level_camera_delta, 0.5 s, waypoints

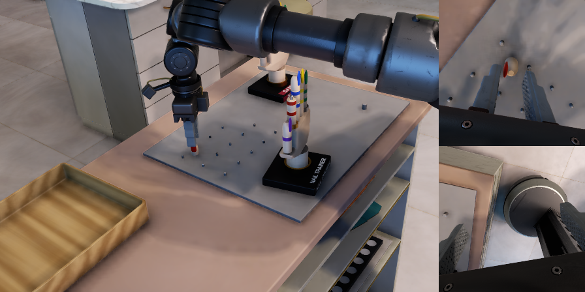R 551 448 1175, 0 100 0, 98 0 -21, 110. L -117 653 1018, 0 100 0, 14 0 99, 27. Camera 708, -5 56 83, 100 8 0

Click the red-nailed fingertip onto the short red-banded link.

R500500500 L499525500500503500500
